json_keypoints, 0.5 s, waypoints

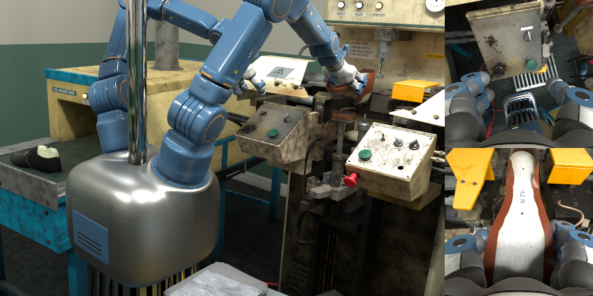R 631 -262 1164, 80 1 -60, 0 -100 -1, 64, tips 0 -42 115, 14 48 117, -17 42 117. L 437 -19 1129, 52 -16 -84, -18 -98 7, 78, tips 0 51 116, 15 -50 117, -15 -50 117. Camera -756 -957 1374, 72 63 -29, 67 -74 4
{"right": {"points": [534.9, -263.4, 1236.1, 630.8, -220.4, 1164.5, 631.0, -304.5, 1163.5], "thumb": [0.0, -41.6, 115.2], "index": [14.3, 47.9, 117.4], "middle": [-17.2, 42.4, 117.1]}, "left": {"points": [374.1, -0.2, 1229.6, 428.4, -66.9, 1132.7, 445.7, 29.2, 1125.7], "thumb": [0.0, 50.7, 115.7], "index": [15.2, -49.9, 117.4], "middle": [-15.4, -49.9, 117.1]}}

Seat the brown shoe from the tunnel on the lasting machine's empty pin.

{"right": {"points": [575.2, -265.3, 1219.2, 672.2, -230.2, 1148.7, 672.3, -299.4, 1148.3], "thumb": [0.0, -17.6, 107.2], "index": [14.6, 21.2, 111.3], "middle": [-8.2, 24.4, 112.1]}, "left": {"points": [365.4, -17.3, 1221.3, 417.1, -72.4, 1115.9, 436.9, 23.5, 1121.2], "thumb": [0.0, 50.3, 115.3], "index": [14.8, -49.9, 117.4], "middle": [-15.5, -49.5, 117.1]}}
